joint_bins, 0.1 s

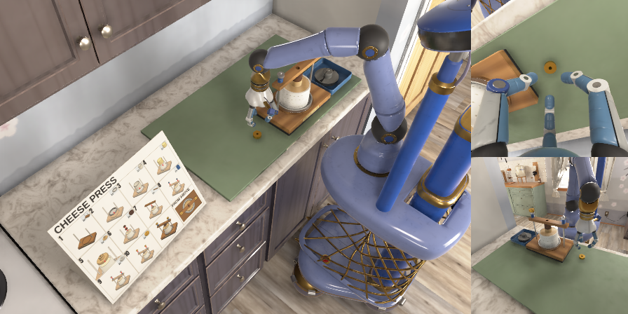R joints -30 16 -1 102 0 62 -6, 436 211 114, 0 -1 -100, 82 58 -1, 44, tips 0 -30 146, 26 15 146, -26 15 147. Torso joints 508. Base. Camera -229 1039 1231, 43 -45 -78, -74 -68 -1

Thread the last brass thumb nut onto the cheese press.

131 132 132 131 126 121 108 79 128 128 128 128 128 128 128 128 128 128 128 128 128
